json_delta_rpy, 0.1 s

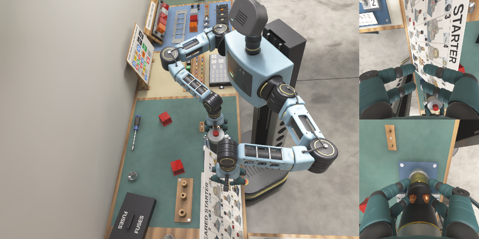R 279 55 919, -3 1 -100, -89 46 3, 32, tips 20 -23 128, 19 25 130, -19 22 130, -19 -22 130. L 403 378 1080, 0 0 -100, 81 -59 0, 11, tips 19 14 109, 19 -14 109, -19 -13 109, -19 13 109. Base. Camera 622 779 2124, -14 -59 -80, -89 43 -16

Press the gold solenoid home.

{"right": {"position": {"x": 0.2, "y": -0.4, "z": 19.2}}, "left": {"grip": 0.11}}
